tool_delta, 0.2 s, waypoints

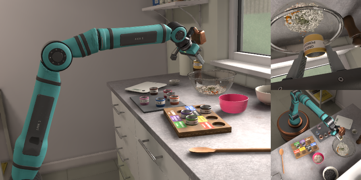R 307 224 1389, 56 71 43, -55 -8 83, 43. Camera 410, -2 25 97, 100 7 0

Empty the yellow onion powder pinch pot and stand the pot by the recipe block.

R492498506497500552493
